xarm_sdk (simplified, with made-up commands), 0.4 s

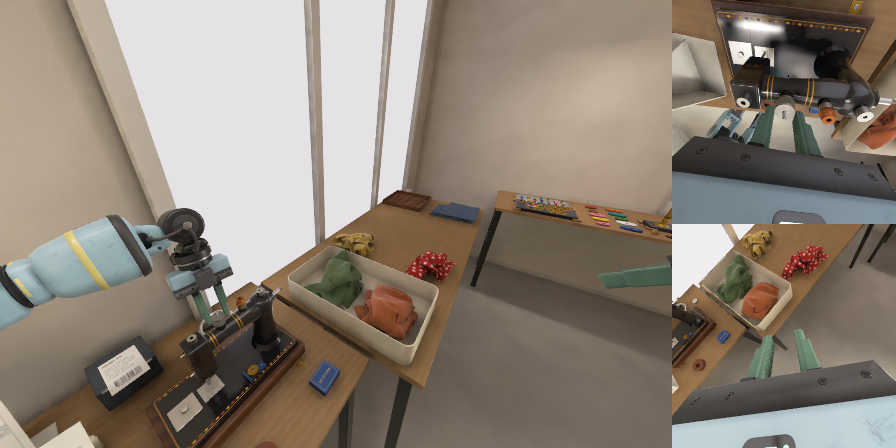R 376 -409 1249, 66 17 -73, 24 -97 -1, 30. L 471 276 1059, -21 -22 -95, 73 -68 0, 27. Base. Camera 116 2 1464, 89 2 -45, 2 -100 0
right.set_servo_cartesian([375.9, -408.9, 1248.9, -179.2, -42.9, 13.5])
right.set_gripper_position(229)
left.set_servo_cartesian([470.5, 276.3, 1058.9, -179.9, 17.5, 47.2])
left.set_gripper_position(207)
base.move(0.0, 0.0, 0.0)

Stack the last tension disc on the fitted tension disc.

right.set_servo_cartesian([375.7, -409.0, 1249.0, -179.2, -42.9, 13.5])
left.set_servo_cartesian([470.6, 276.3, 1047.0, -179.9, 17.4, 47.2])
left.set_gripper_position(177)
base.move(-0.2, 0.2, 0.0)
